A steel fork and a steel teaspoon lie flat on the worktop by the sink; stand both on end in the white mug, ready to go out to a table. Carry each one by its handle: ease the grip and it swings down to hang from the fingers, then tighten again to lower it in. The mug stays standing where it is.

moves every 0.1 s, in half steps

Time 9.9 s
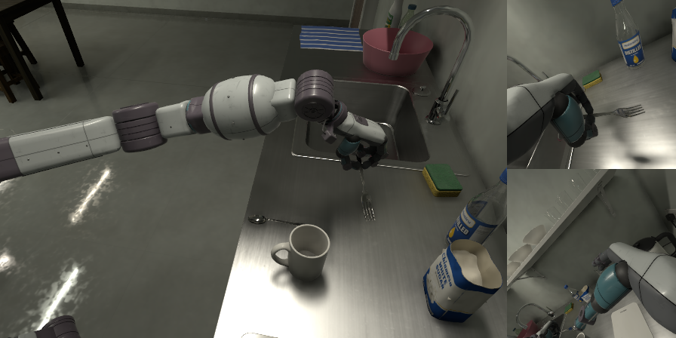C543 R499565259549523584586496450119t521486652i530630654m506630655e444659179 L567637399513599502402513485000t524456633i527433635m508446587e427619417

L506412455e506398486
L504444470t501498499e506434486
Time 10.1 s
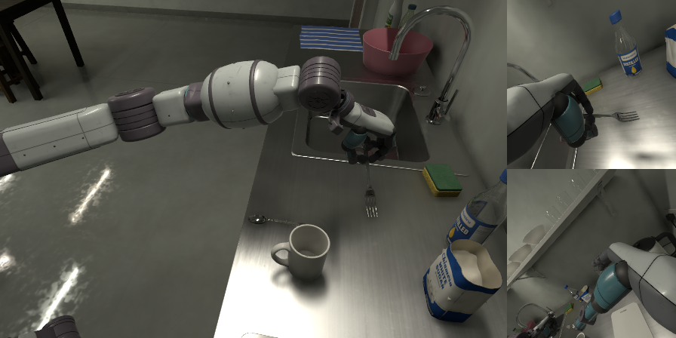C543 R499565259549523584586496450119t521486652i530630654m506630655e444659179 L568630396513599502402513485000t524456633i527432636m508446587e427608416

L503478487e500474494
Lm500500501
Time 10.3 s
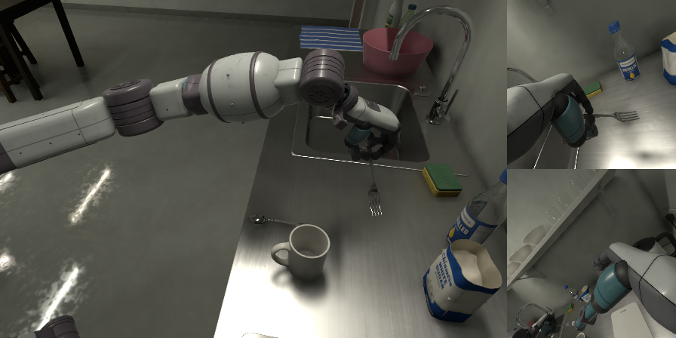C543 R498565259549523584586496450119t521486652i530630654m506630655e444659179 L568625393513599503402513485000t524456633i527432636m508446587e428605415

L501502504498500501500
hold
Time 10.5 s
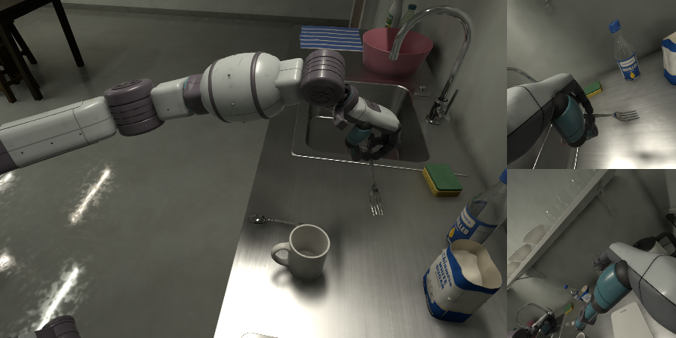C543 R499565259549524584586497450119t521486652i530630654m506630655e444659179 L568625393513599502402513485000t524456633i527432636m508446588e428605415

L499496498500502500500
L496482495500510500500e497484503
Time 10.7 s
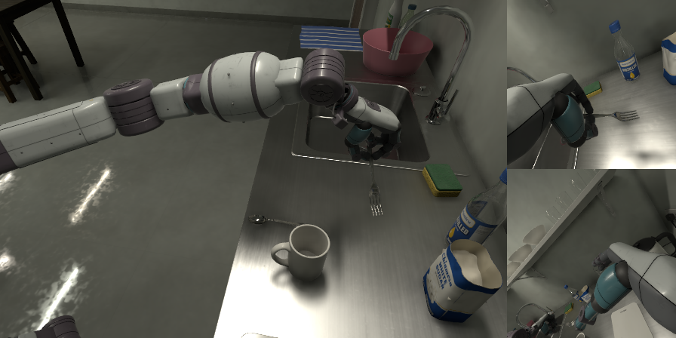C543 R498565259549523584586496450119t521486652i530630654m506630655e444659178 L568625393513599502402513486000t524456633i527432636m508446588e428605415

L495464491500518500500e495464504
L487444483504528499500e488444509
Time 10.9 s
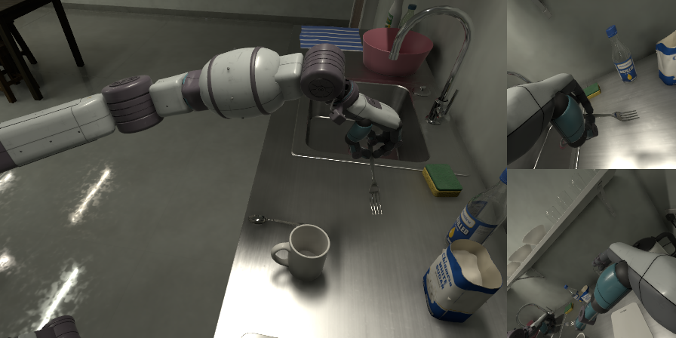C543 R499565259549524584586497450119t521486652i530630654m506630655e444659179 L568622392513599501401513491000t524456633i527432636m508446588e427601415

L482436472508534500500e490444503
L476434465513536501500
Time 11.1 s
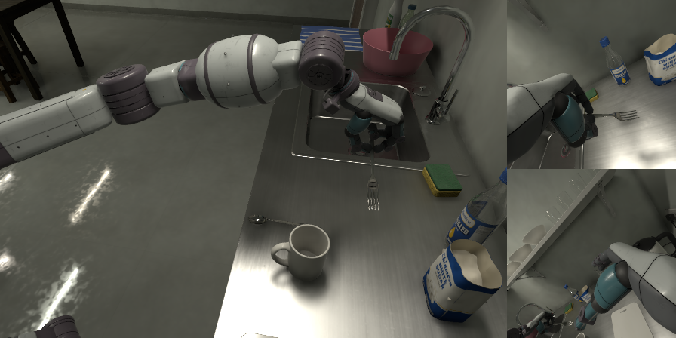C543 R499565259549523584586496450119t521486652i530630654m506630655e444659178 L566615390513599503401513503000t524456633i527432636m508446588e426595416

L474444459515536502500
L473450454516534500500
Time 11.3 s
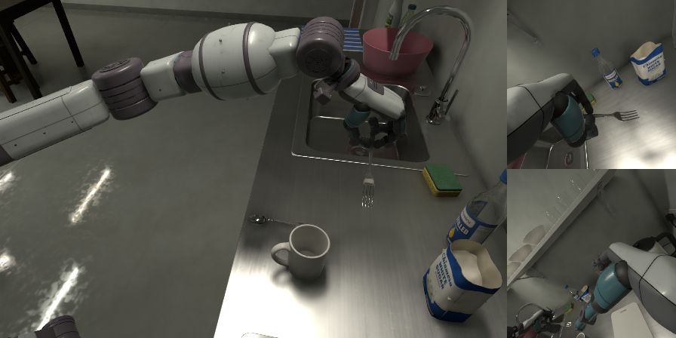C543 R498565259549523584586496450119t521486652i530630654m506630655e444659178 L563609386513599507402512517000t524456633i527432636m508446588e426592415

L470452450516534498500
L463456448516534498500
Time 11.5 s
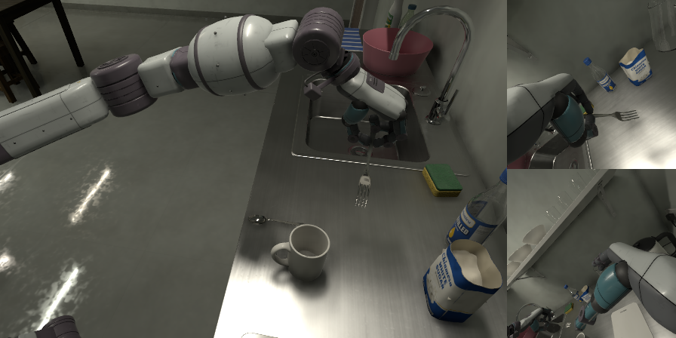C543 R499565259549524584587497450119t521486652i530630654m506630655e444659178 L561605381515598511405512529000t524456633i527432636m508446588e425590416

L462460446516536498500
L462466444515536496500e492484508
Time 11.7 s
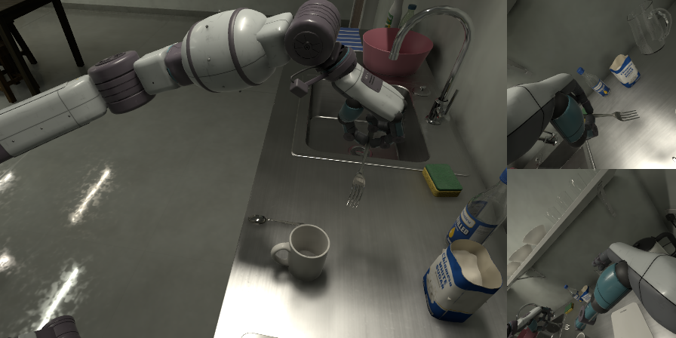C543 R498565259549523584587496450119t521486652i530630654m506630655e444659178 L557600376518597515409510541000t524456633i527432636m508446588e424589416

L460472445515534494500e488486516
L457476443514534492500
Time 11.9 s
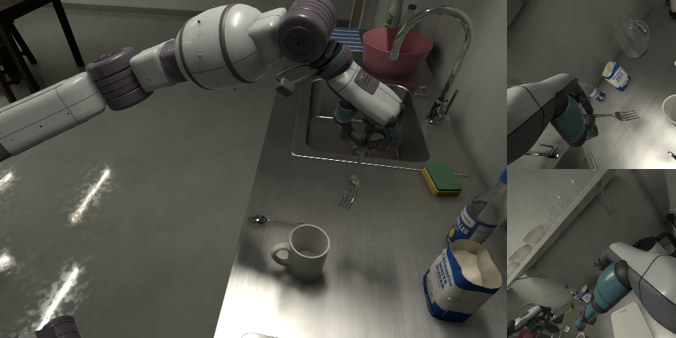C543 R499565259549523584587497450119t521486652i530630654m506630655e444659178 L553598370522596518415510553000t524456633i527432636m508446588e423587418

L456478439514534492500
L456486439514536492500
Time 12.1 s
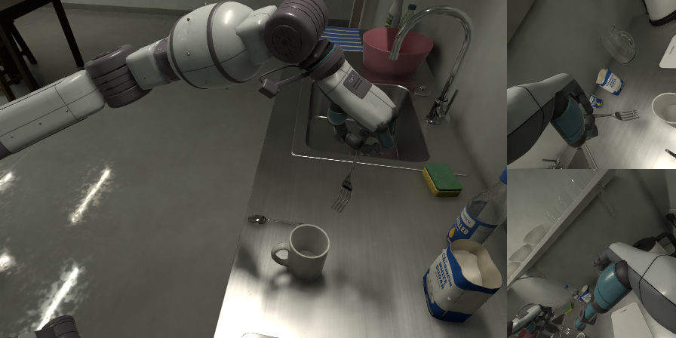C543 R498565259549523584587496450119t521486652i530630654m506630655e444659179 L549595364528594521423509563000t524456633i527432636m508446588e422587420

L459488441514536492500
L459492443512534491500e492508515
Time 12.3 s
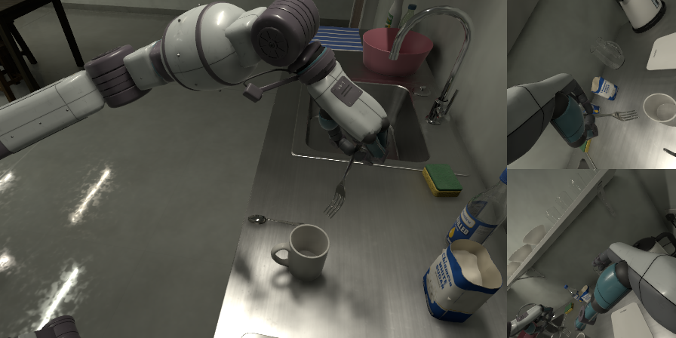C543 R498565259549523584587496450119t521486652i530630654m506630655e444659179 L545594359533592522430508571000t524456633i527432636m508446588e421588421

L457494443511534489500e492506515
L458500445511536489500
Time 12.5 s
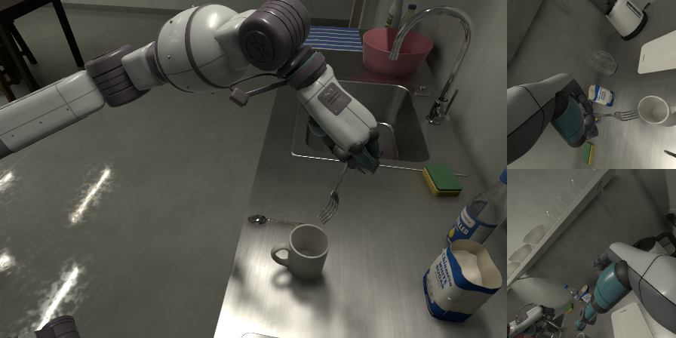C543 R499565259549523584587496450119t521486652i530630654m506630655e444659179 L541593352541589521441507581000t524456633i527432636m508446588e420588423

L461502448509534487500
L467506457507530488500
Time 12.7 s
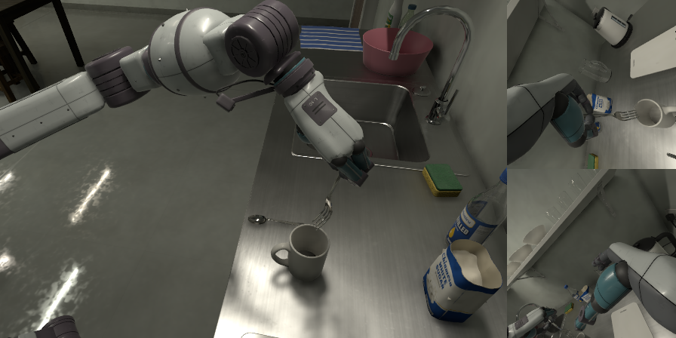C543 R498565259549523584587496450119t521486652i530630654m506630655e444659179 L537593348546587520450506586000t524456633i527432636m508446588e420591424

L474508466506526490500
L480506474504520493500
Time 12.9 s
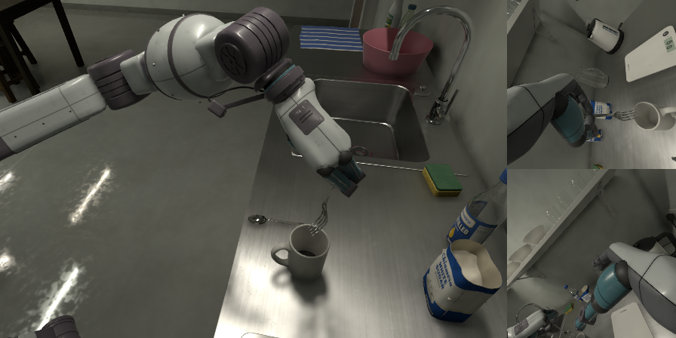C543 R499565259549523584587497450119t521486652i530630654m506630655e444659179 L534593343552584518459506591000t524456633i527432636m508446588e420593425

L486504481503514495500
L493502489501508498500
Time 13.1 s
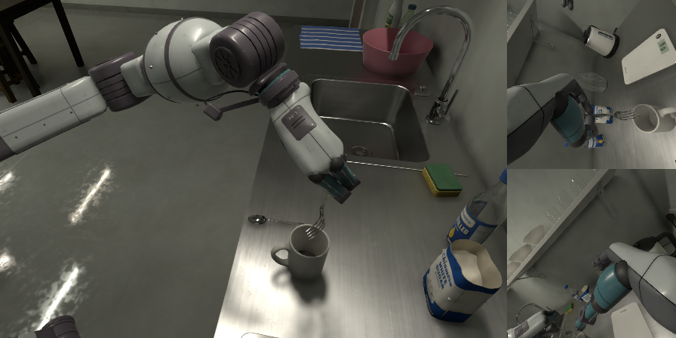C543 R498565259549523584587496450119t521486652i530630654m506630655e444659179 L533594340555582515466506594000t524456633i527432636m508446588e420594426

L497502497
hold
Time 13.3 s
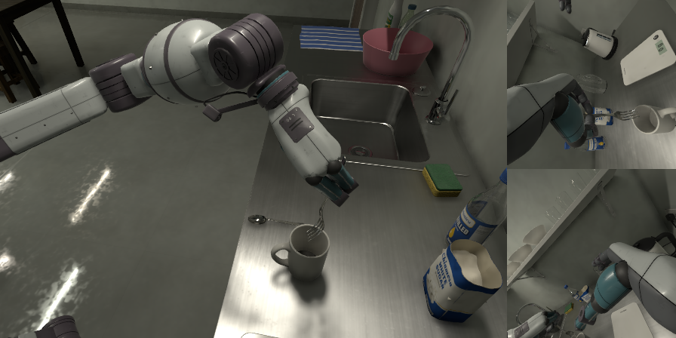C543 R499565259549523584587496450119t521486652i530630654m506630655e444659179 L532594340556582515468505594000t524456633i527432636m508446588e420595426

hold
L499510504
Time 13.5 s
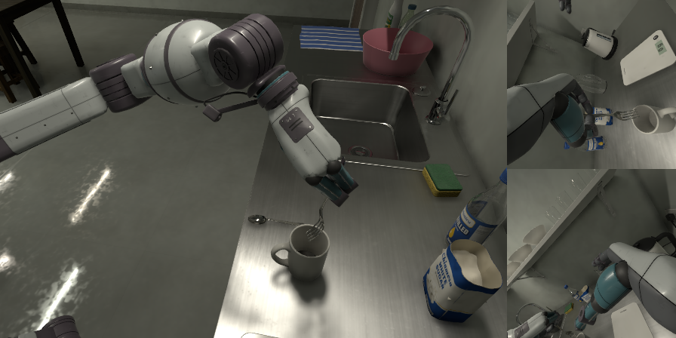C543 R499565259549523584587496450119t521486652i530630654m506630655e444659179 L532594340556582514468506594000t524456633i527432636m508446588e420595426

L501522510501500502500e494510510
L506540513497500505500m500499499e496518509
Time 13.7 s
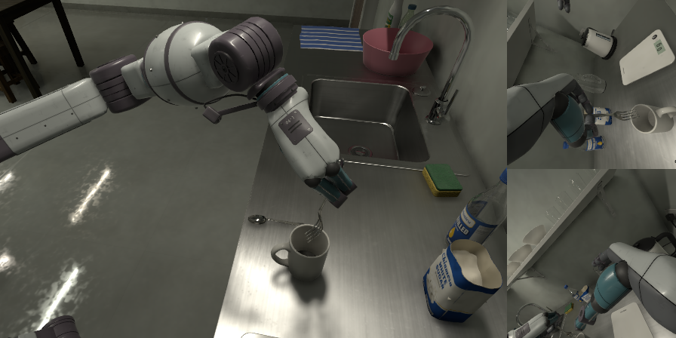C543 R498565259549523584587496450119t521486652i530630654m506630655e444659178 L532596341556582514468505594000t524456633i527432636m508446588e419596427

L509552512496500509500
L511560509496500509500
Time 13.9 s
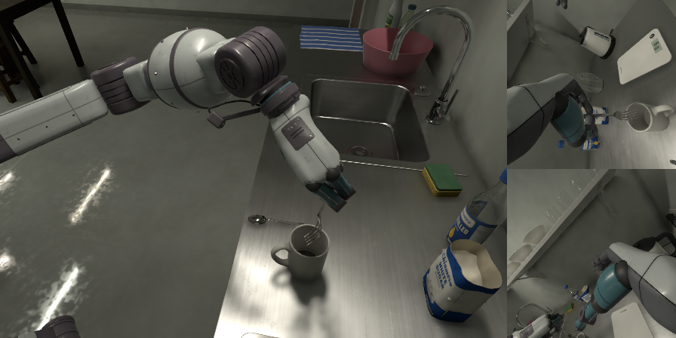C543 R498565259549523584586496450119t521486652i530630654m506630655e444659178 L533600342554583514467506594000t524456633i527432636m508446588e419598427

L508564506498502509500
L505562503498502509500
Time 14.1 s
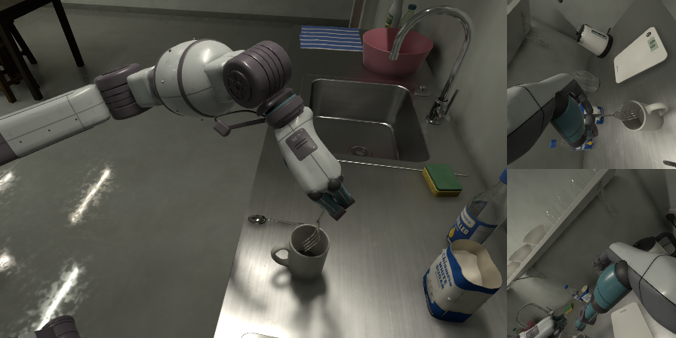C543 R499565259549524584587497450119t521486652i530630654m506630655e444659179 L534608343551585512468505594000t524456633i527432636m508445587e420602427

L504560501498500507500
L502552499498500507500e501524502
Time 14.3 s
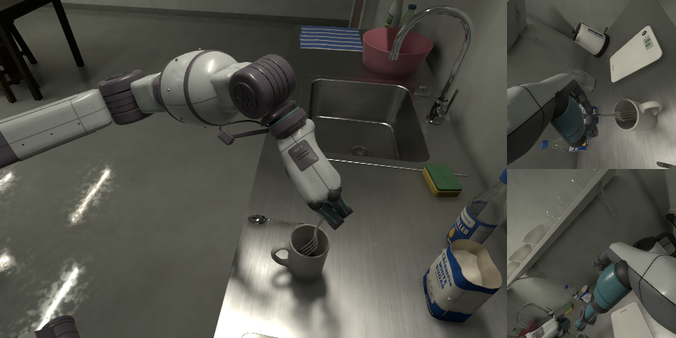C543 R499565259549524584587497450119t521486652i530630654m506630655e444659179 L534613343549587512468505595000t524456633i527432636m508445587e420606427

L500542500
L500528500499500502500
